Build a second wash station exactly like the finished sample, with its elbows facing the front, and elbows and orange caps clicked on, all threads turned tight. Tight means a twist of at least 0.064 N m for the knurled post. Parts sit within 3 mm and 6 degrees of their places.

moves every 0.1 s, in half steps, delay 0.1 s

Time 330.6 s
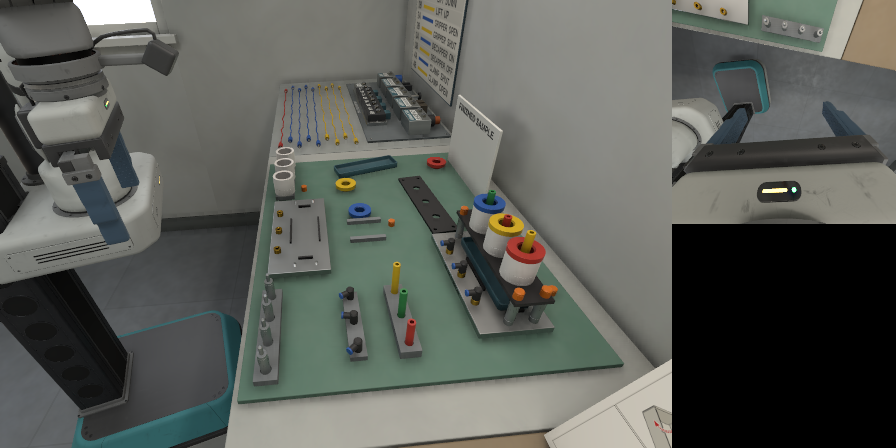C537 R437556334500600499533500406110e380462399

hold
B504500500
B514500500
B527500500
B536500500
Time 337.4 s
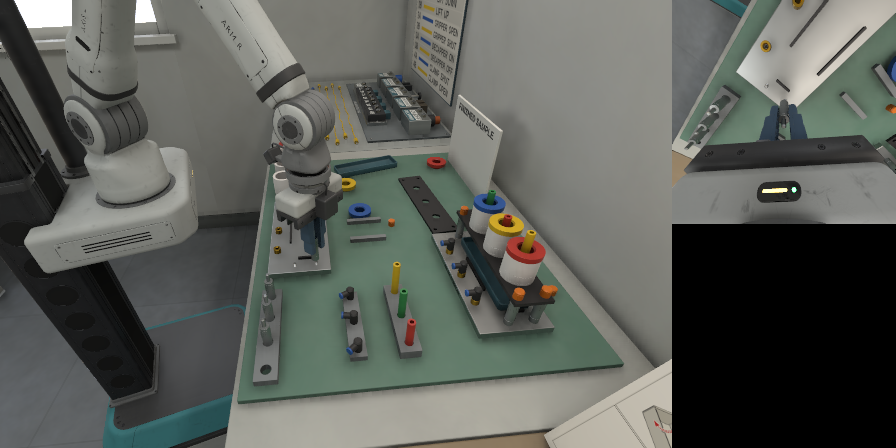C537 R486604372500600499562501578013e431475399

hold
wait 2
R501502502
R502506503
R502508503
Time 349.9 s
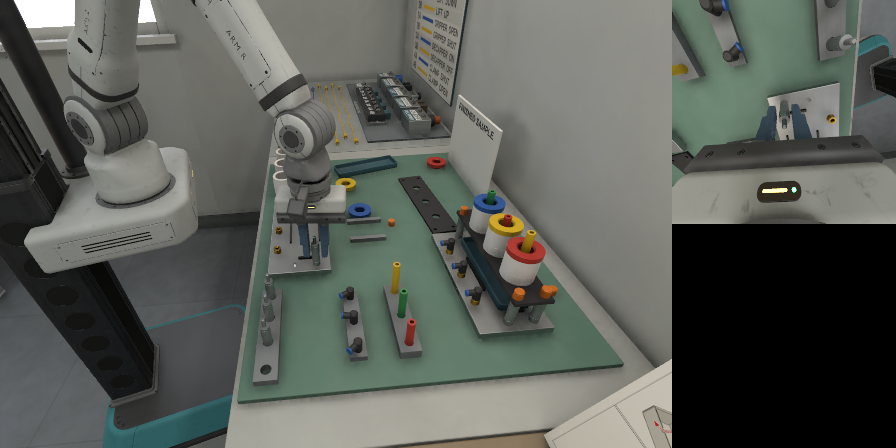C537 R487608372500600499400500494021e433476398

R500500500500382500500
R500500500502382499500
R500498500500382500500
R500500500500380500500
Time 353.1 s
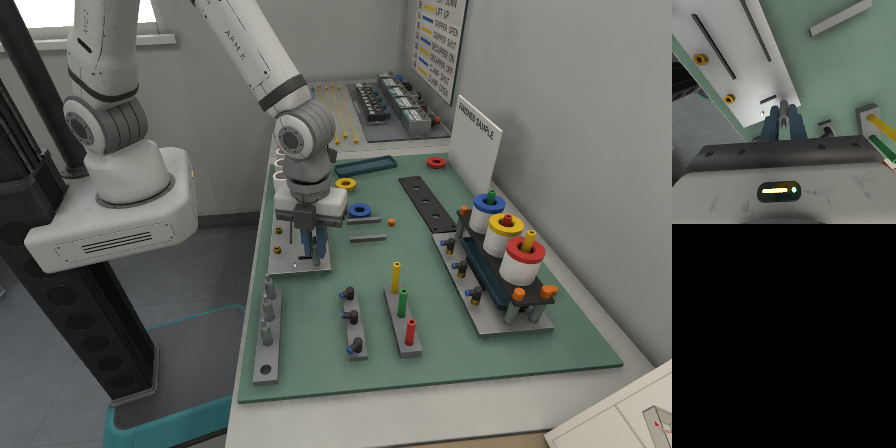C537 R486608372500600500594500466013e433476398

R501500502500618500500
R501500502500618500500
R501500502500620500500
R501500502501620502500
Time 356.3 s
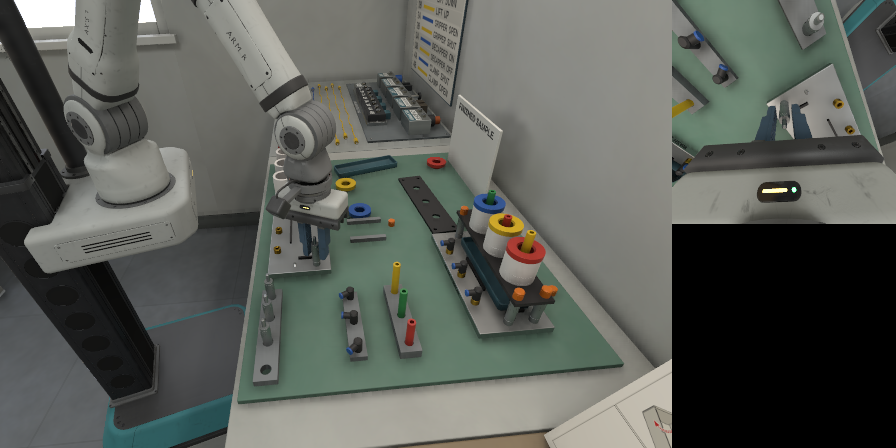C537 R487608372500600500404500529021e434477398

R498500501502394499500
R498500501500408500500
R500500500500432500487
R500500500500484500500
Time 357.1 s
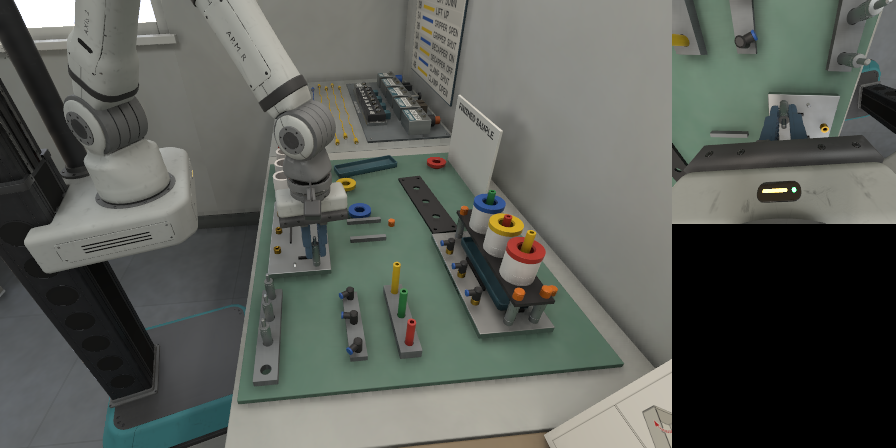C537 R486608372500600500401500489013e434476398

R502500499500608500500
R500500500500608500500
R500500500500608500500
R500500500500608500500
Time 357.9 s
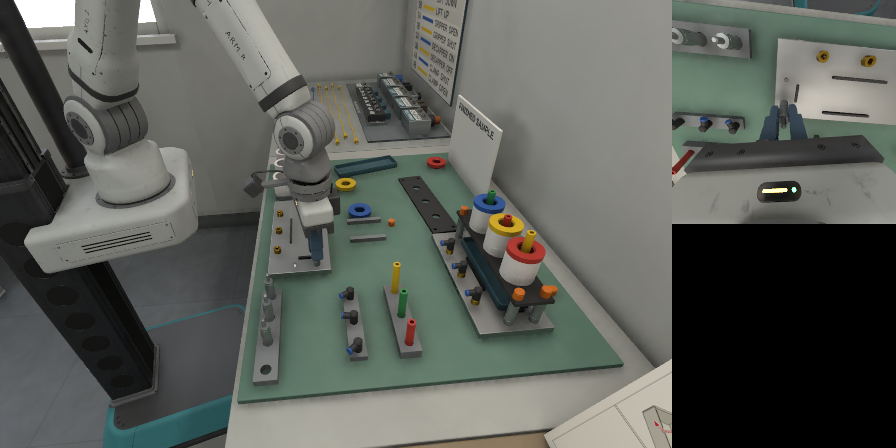C537 R487608372501600500483500599013e433476398

R500500500501572502500
R500500500500542500500
R500500500500518500500
hold
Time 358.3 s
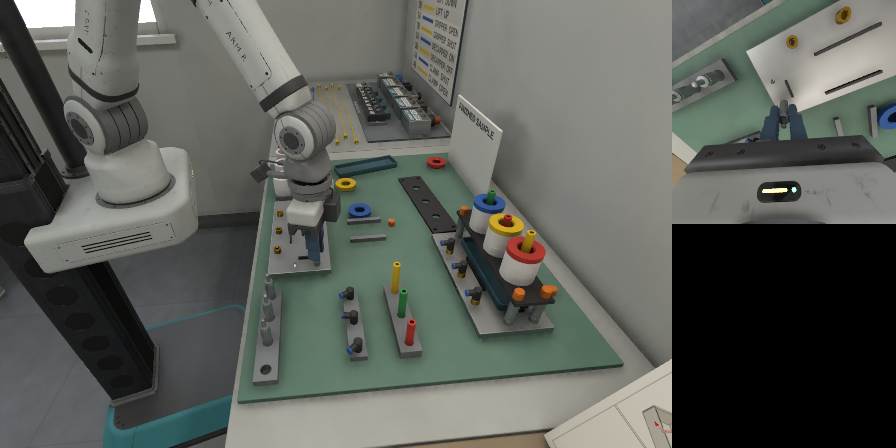C537 R487608372500600500525500597013e434477398

hold
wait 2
R498500501500500500510
R498500501500500500508
hold
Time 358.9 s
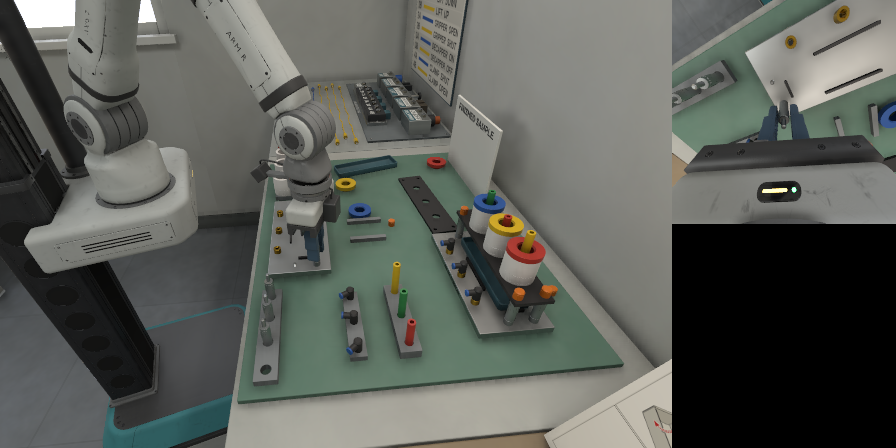C537 R486608372500600500526500597021e434477398

hold
R502486499
R500464500
R499438498500496500500
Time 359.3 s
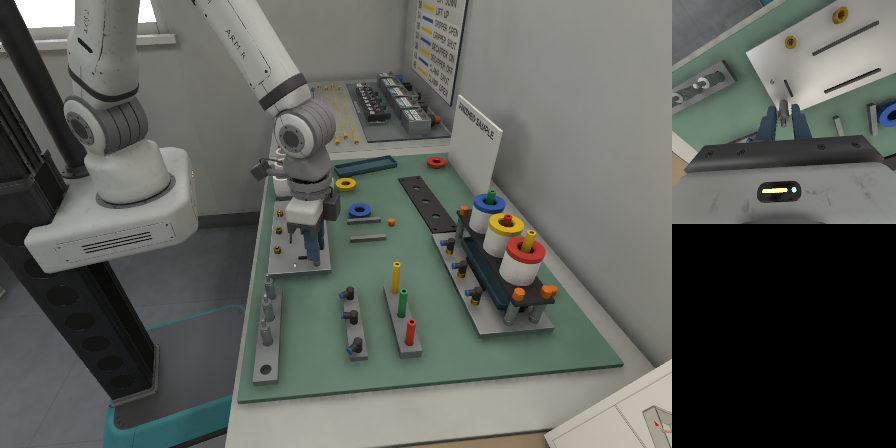C537 R487606372500600500526500597021e433476398

R496422495500490500500
R492430483500468500500
R487454470500434500500
R485478458501408502505
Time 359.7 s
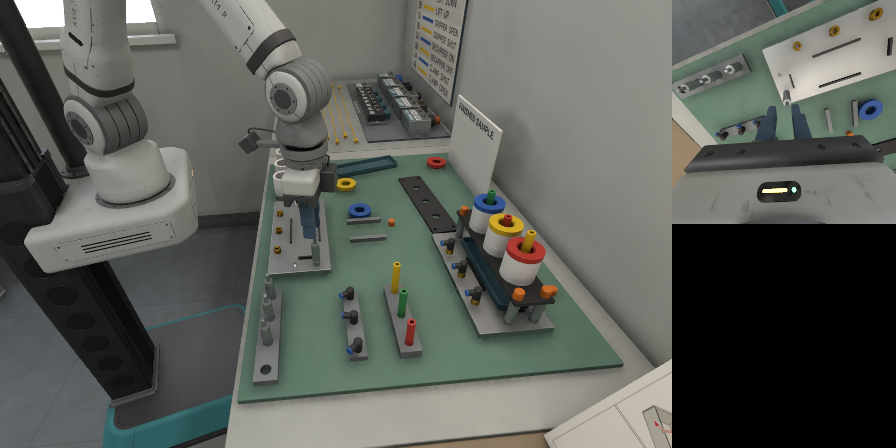C537 R485593370501600500511500599021e425471402

R484492454500398500500
R480500452500398500500
R479502450500398500500
R482502451500398500500
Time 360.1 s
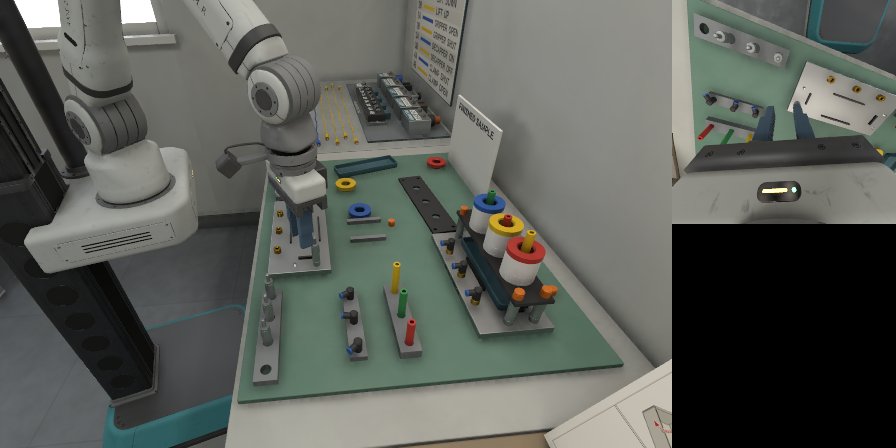C537 R482591361500600500445500583026e422470399

R482504451500396500500
R480504452500396500500
R480502452500398500500
R482500451499398498500
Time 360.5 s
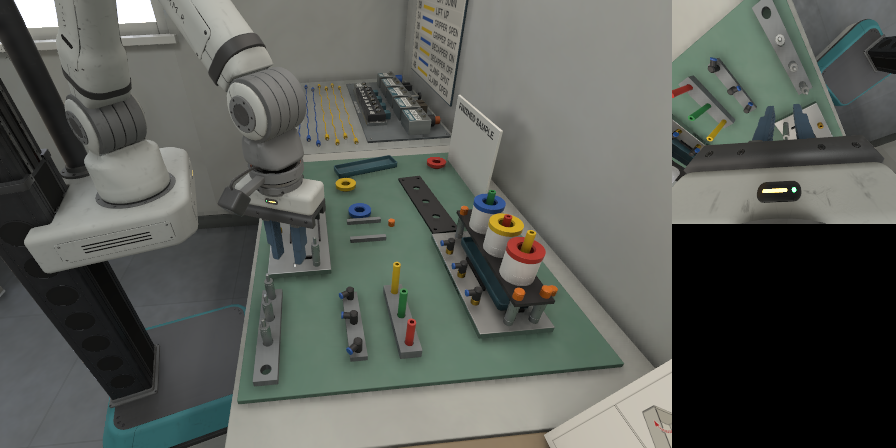C537 R478592351500600500403500526026e422472394

R482502451499398498500
R480502452500396500500
R480502452498396501500
R480504452498400501500
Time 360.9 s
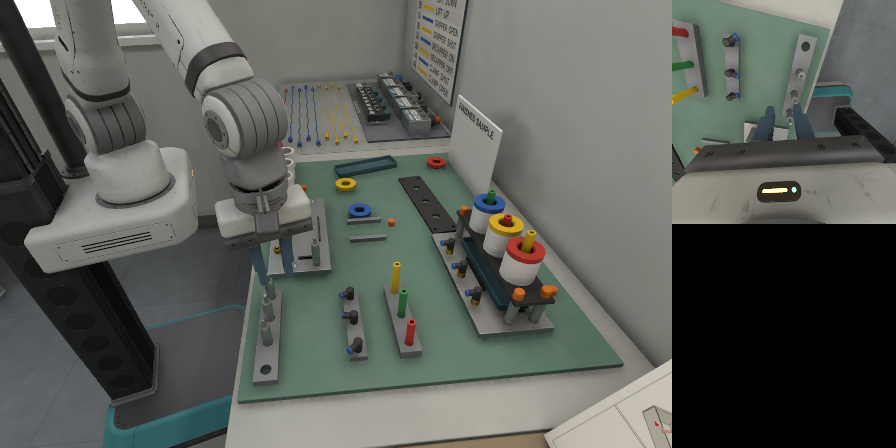C537 R474592341500600500410500456026e421473389

R480510452500406500500
R484526460500428500500
R489544470500462500500
R493560485
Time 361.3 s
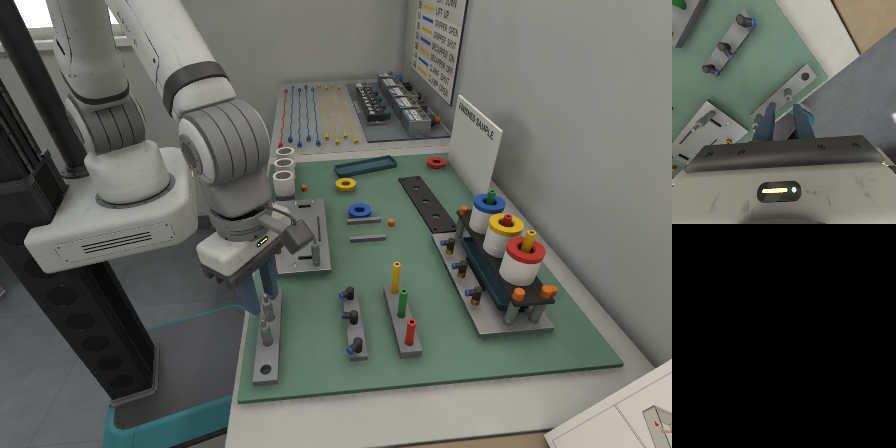C537 R470596332500600500449500414026e421475384

R498566494
R499562498
R500552500
R500536500
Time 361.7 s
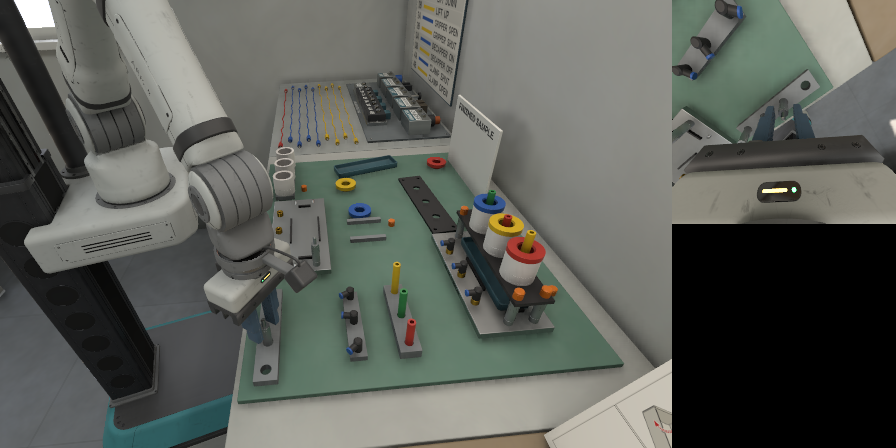C537 R470608331500600500450500413026e425481378

hold
hold
hold
hold
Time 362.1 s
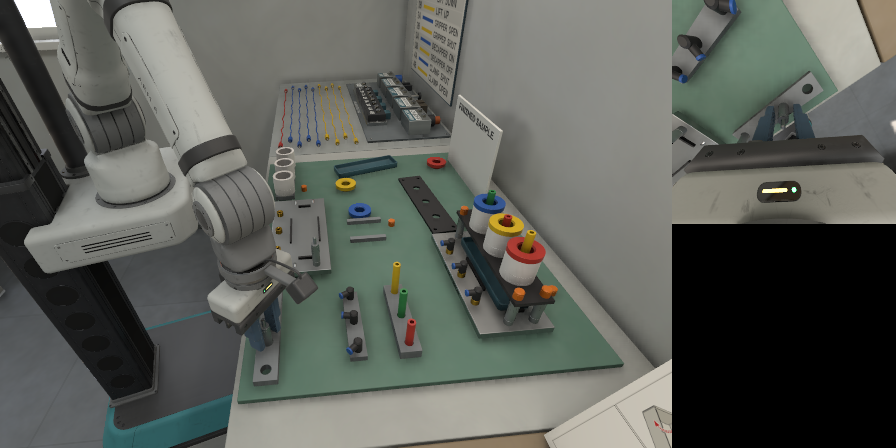C537 R470611331500600500450500413026e427483376

R500500500500500500484
hold
hold
hold
R500496500
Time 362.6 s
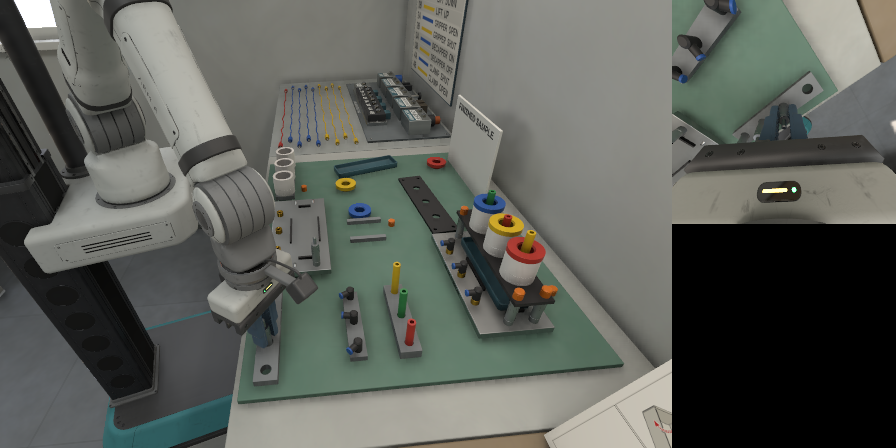C537 R470612331500600500450500413013e427483376

R500478500
R501456502500494500496
R502440509499466498500
R502436519500432500500
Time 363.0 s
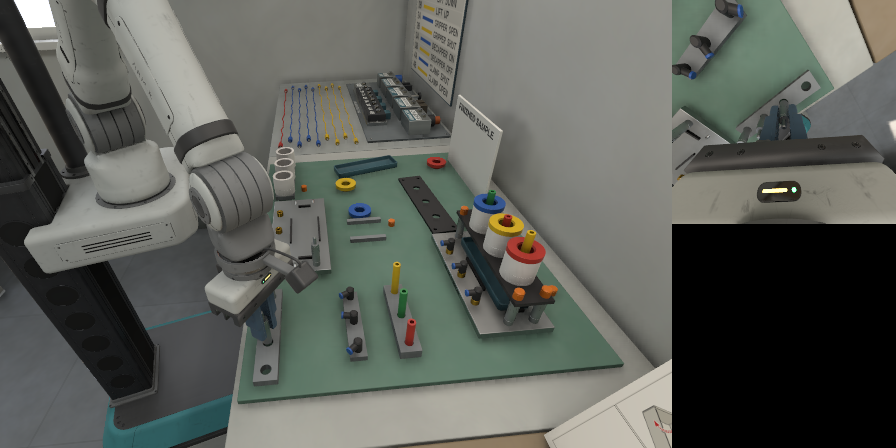C537 R470606331500600500453500412013e426481378

R503440530500406500500
R507448538500392500500
R508462549500388500500
R509476557500386500500
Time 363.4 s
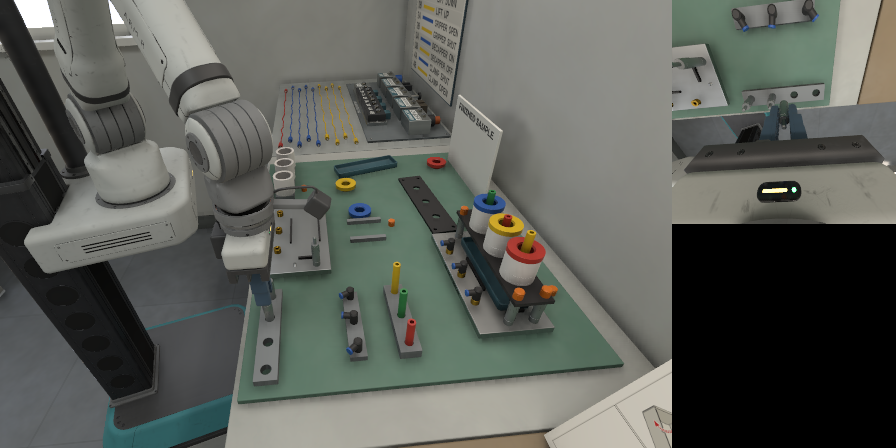C537 R471595337500600500518500402013e421475385

R510496561500386500500
R510512561500386500500
R510522561501386502500
R508524559502386499500
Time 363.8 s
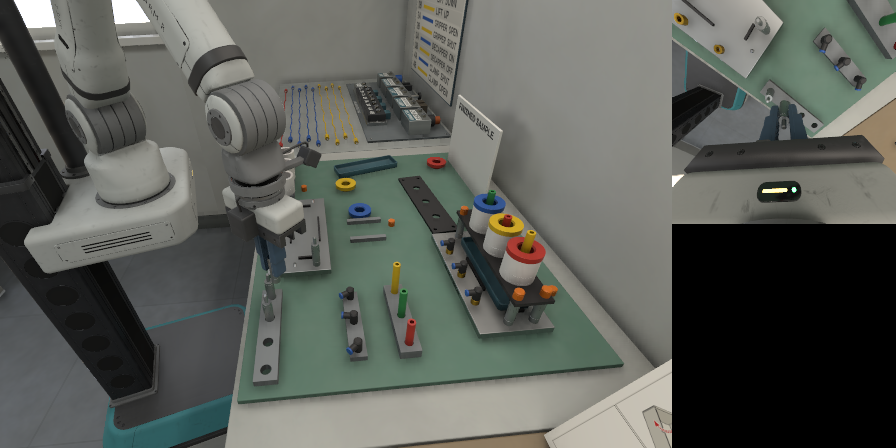C537 R473594349500600499583500444013e420472392

R508526559502386499500
R508526559502386499500
R511526560500386500500
R510524558500390500500
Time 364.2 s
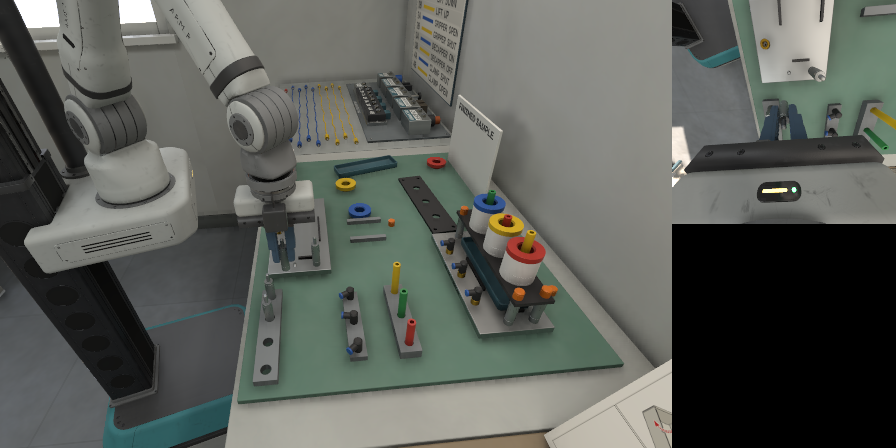C537 R475600362500600500598500520013e423471396

R507520551500406500500
R505516539502426499500
R504510522502458499500
R502502506500484500500
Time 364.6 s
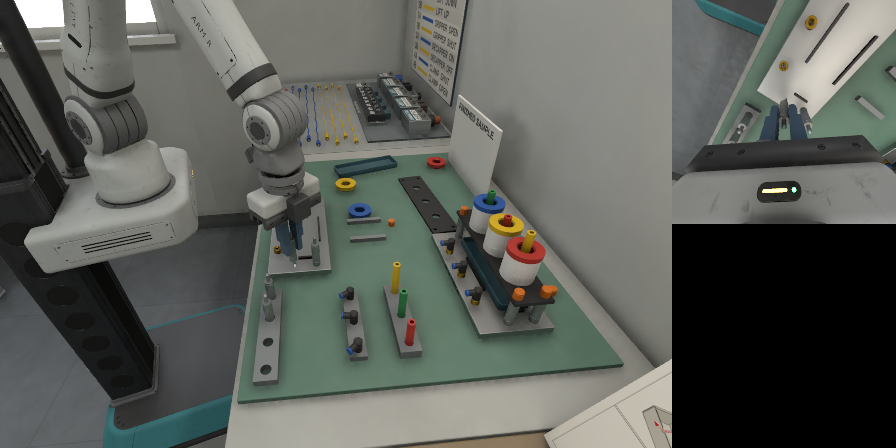C537 R476604371500600500568500573013e425472399

R500498500500498500500
hold
hold
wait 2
R500502500
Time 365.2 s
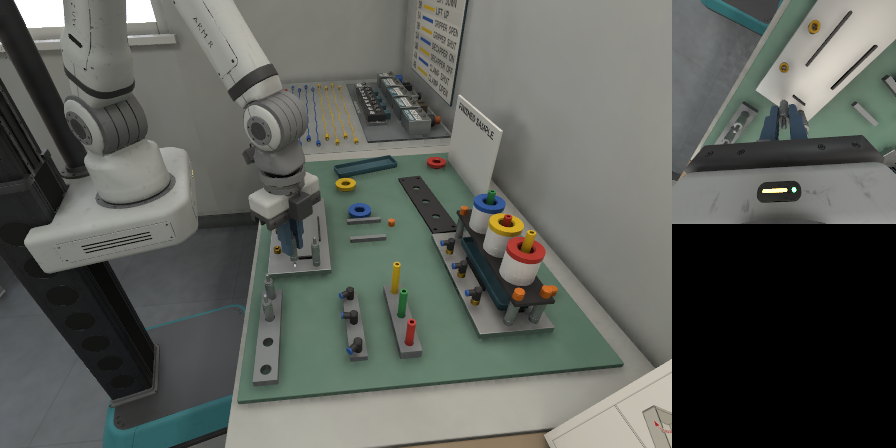C537 R476604371500600500566500575013e426472399

R502508499
R502512499
R500512500
R498510501
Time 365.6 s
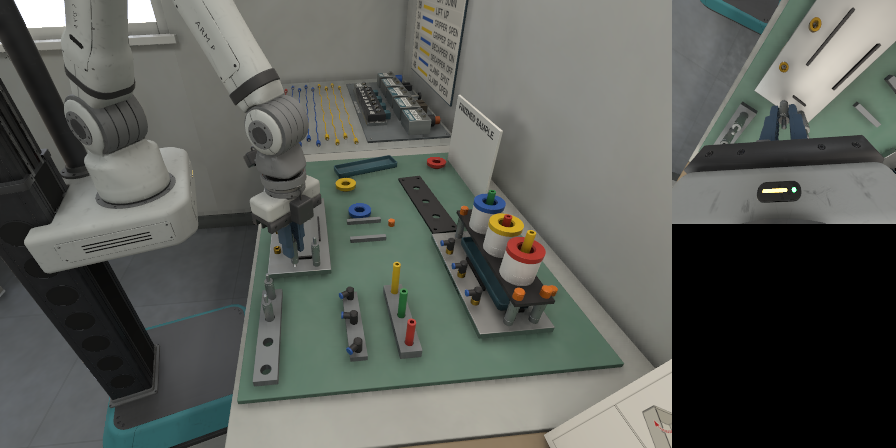C537 R477606371500600500567500575013e427473399

R500510500
R500512500
R500510500
R500500500
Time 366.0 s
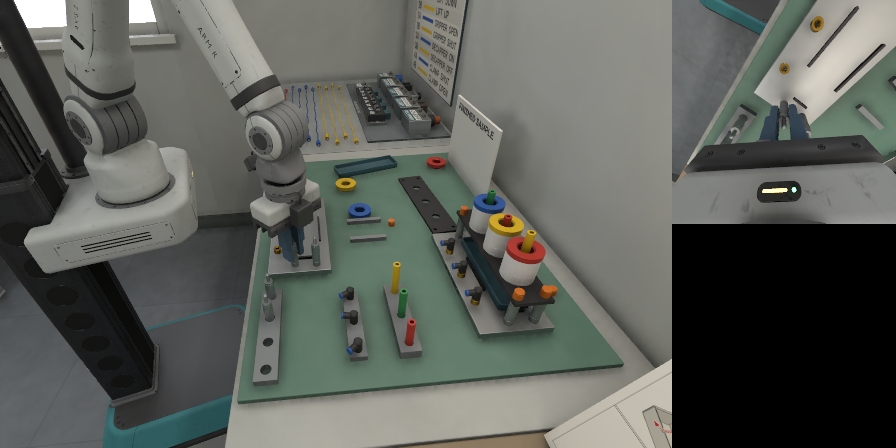C537 R476607371500600500567500575013e428473398

hold
hold
hold
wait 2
R500500500500526500500
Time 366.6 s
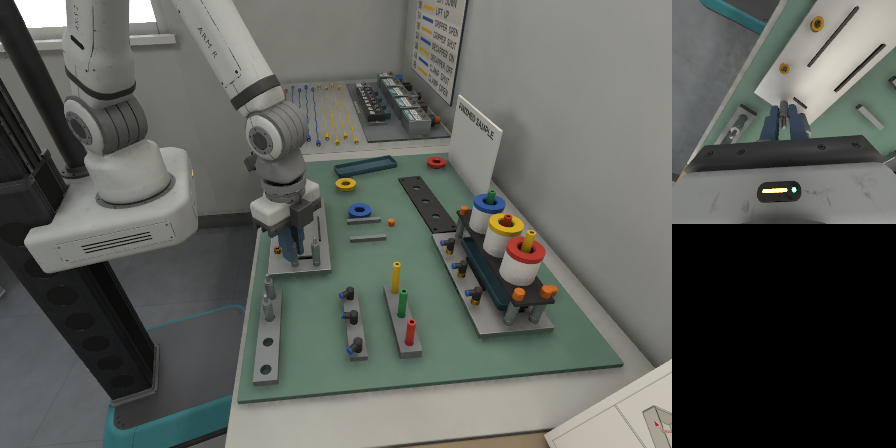C537 R476607371500600500567500575013e428473398

R500500500500558500500
R500500500500588500500
R500500500500606500500
R500500500500616500500
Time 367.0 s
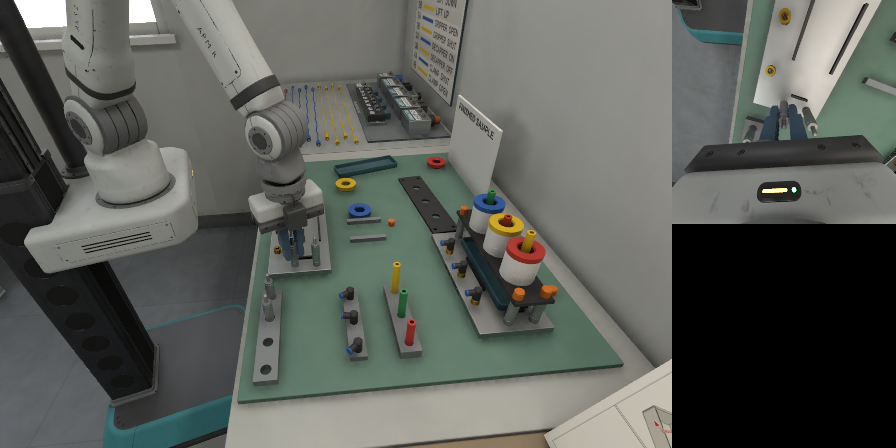C537 R476607371500600500592500539013e428473398

R500500500498618501500
R500500500500618503500
R500500500501618502500
R500500500500618500500
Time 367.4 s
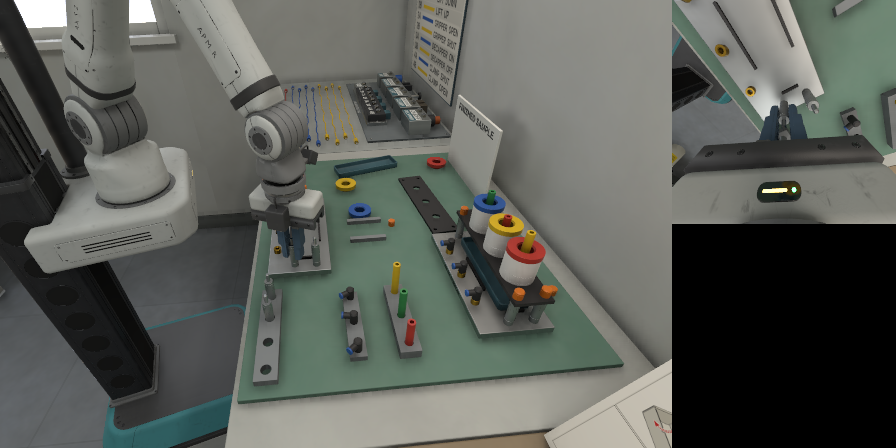C537 R476607371500600500591500459013e428473398

R500500500500618500500
R500500500501620502500
R500500500501620502500
R500500500501618502500
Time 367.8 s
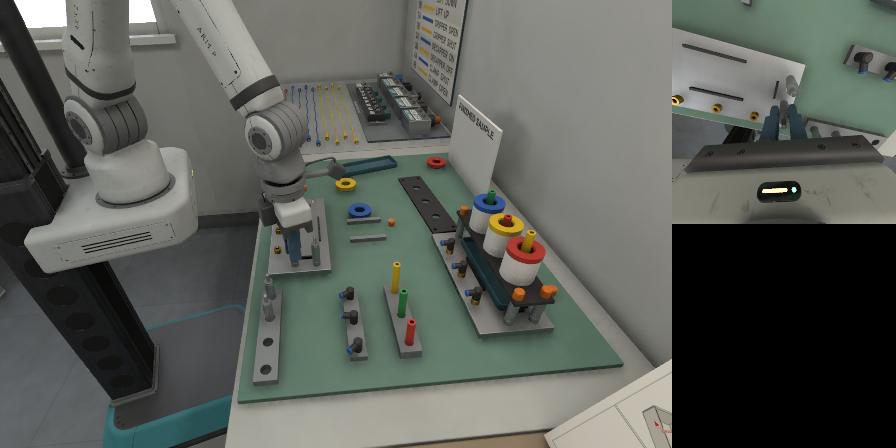C537 R476607371500600500531500405013e428473398

R498500501501618502500
R498500501501618502500
R498500501501618502500
R498500501501618502500
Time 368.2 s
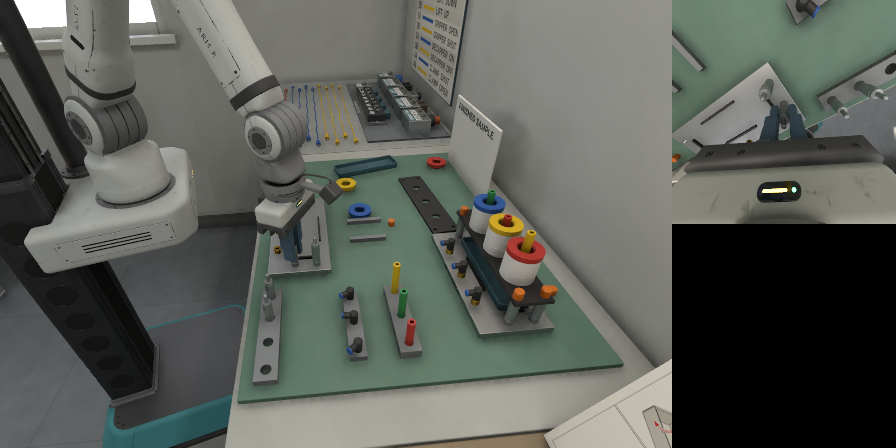C537 R476607371501600500451500413013e428473398

R500500500501618502500
R500500500501618502500
R500500500501618502500
R500500500501620502500
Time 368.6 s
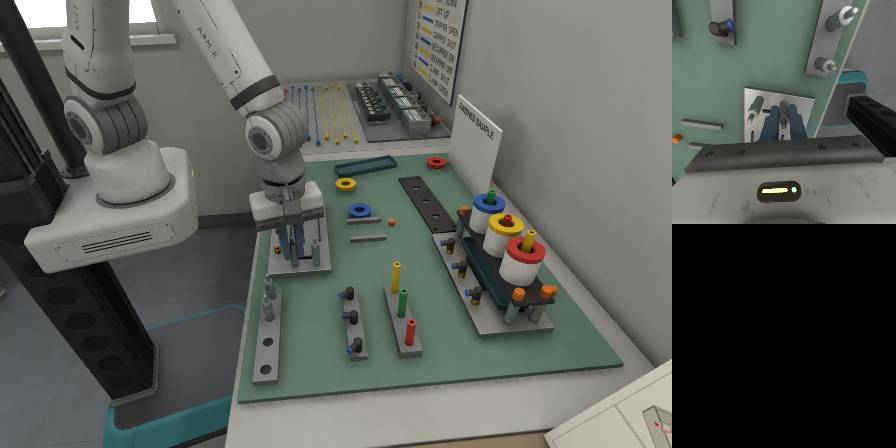C537 R476607371500600500403500476013e428473398

R500500500501620502500
R500500500501618502500
R500500500501618502500
R500500500501618502500
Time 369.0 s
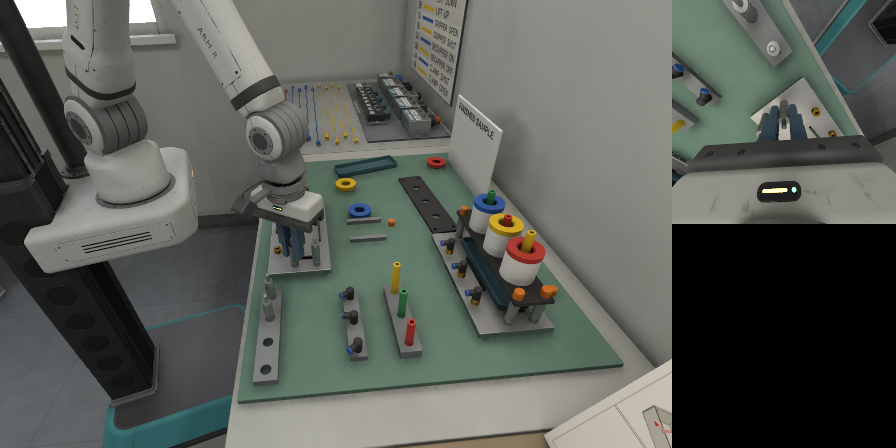C537 R476607371500600500417500556013e428473398

R500500500501618502500
R500500500501618502500
R500500500500616503500
R500500500500600503500
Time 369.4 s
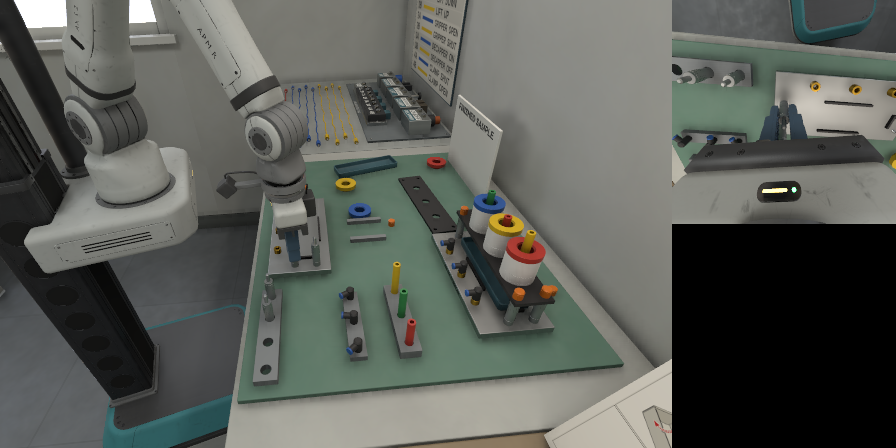C537 R477607371500600500485500599013e428473398

R500500500500574500510
R500500500500520500508
R500500500500462500500
R500500500500416500500
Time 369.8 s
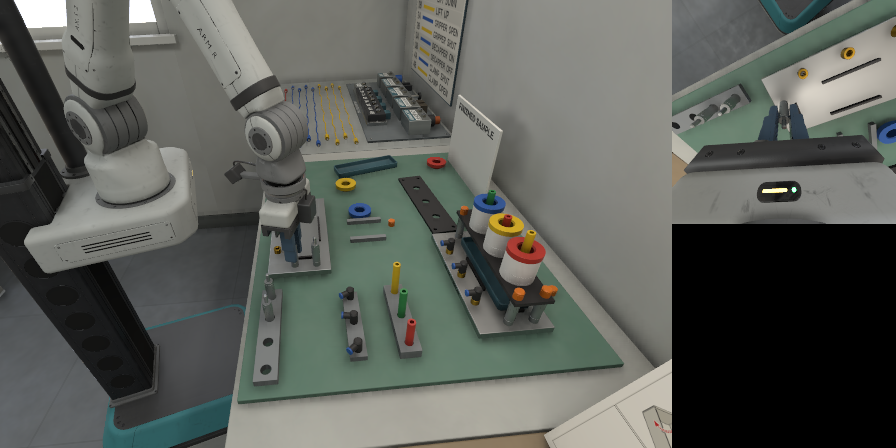C537 R477607371500600500520500598020e428473398

R498500501500392500500
R498500501500384500500
R500500500500382500500
R500500500502382499500
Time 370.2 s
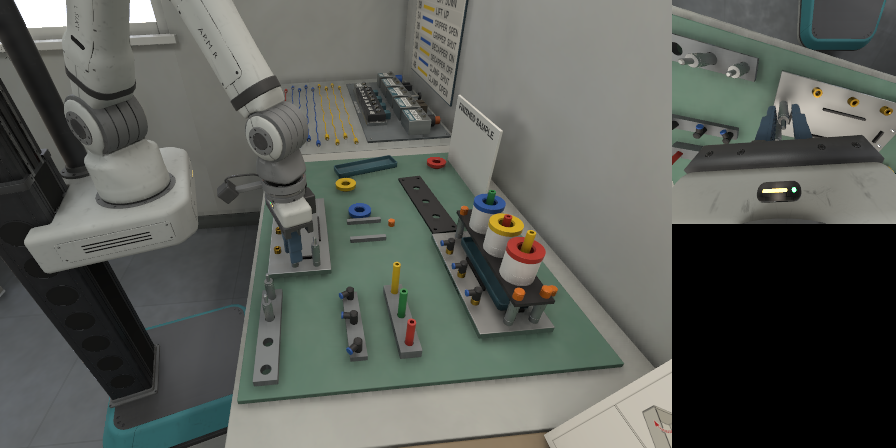C537 R476608371500600500449500586021e428473398

R500500500502380499500
R500500500500380500500
R500500500500380500500
R500500500500382500500
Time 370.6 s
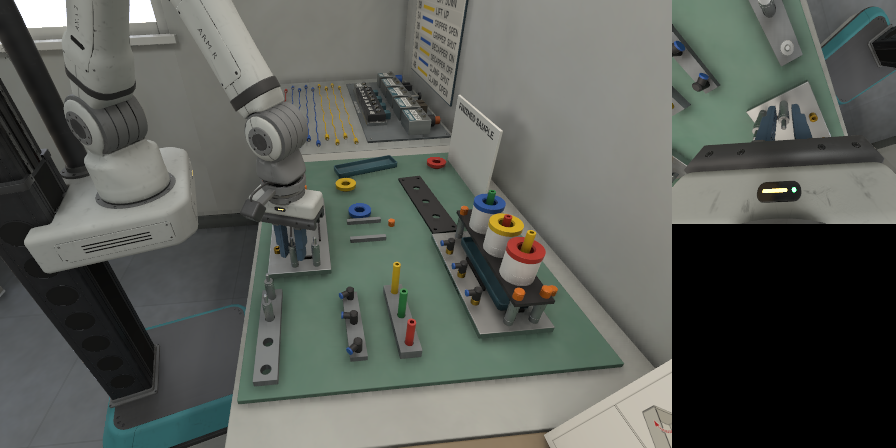C537 R476608371500600500402500520021e428473398

R500500500500382500500
R500498500500382500500
R500498500500382500500
R500500500502382499500
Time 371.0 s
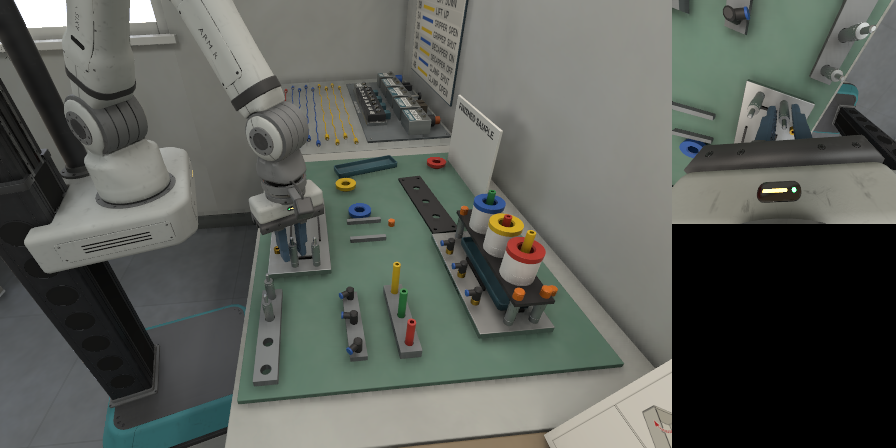C537 R476607371500600500419500441021e428473398

R500500500502380499500
R500500500500380500500
R500500500500380500500
R500500500500382500500
